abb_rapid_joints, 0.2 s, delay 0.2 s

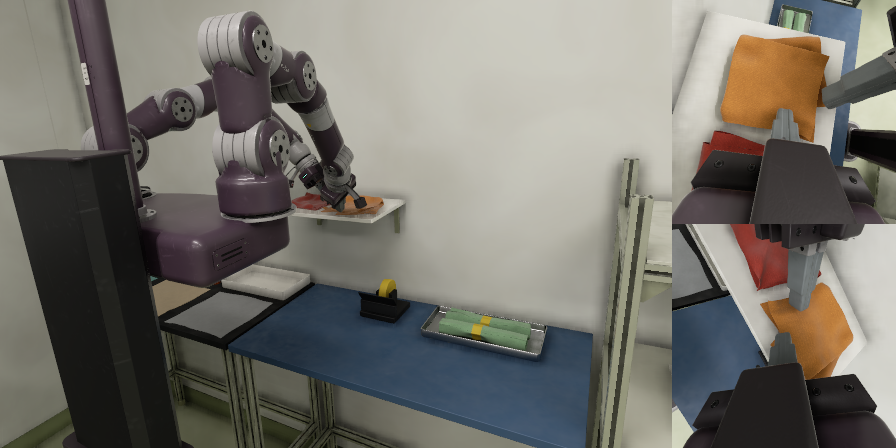R joints -7 -4 97 47 103 18 -168, 545 -57 1187, 62 39 -68, 79 -30 54, 0. L joints -7 63 2 65 50 51 -114, 604 -8 1187, 7 -61 -79, -100 -5 -5, 0. Torso joints 986. Base. Camera -502 -695 1480, 82 51 -27, 51 -86 -6
T_ROB_R: MoveAbsJ [-7.4,-3.8,96.5,47.1,102.7,18.4,-168.5], vmax, fine, tool0;
T_ROB_R: g_MoveTo 0.0;
T_ROB_L: MoveAbsJ [-6.7,63.3,2.4,64.8,49.5,51.4,-114.2], vmax, fine, tool0;
T_ROB_L: g_MoveTo 0.0;
Set_torso [985.7];
Set_base [0.0,0.0,0.0];

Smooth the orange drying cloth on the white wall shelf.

T_ROB_R: MoveAbsJ [-7.3,-1.9,96.3,46.2,105.0,18.6,-170.9], vmax, fine, tool0;
T_ROB_L: MoveAbsJ [-6.9,64.2,2.6,64.2,49.9,50.9,-114.6], vmax, fine, tool0;
T_ROB_L: g_MoveTo 0.1;
Set_base [0.0,-0.1,0.0];
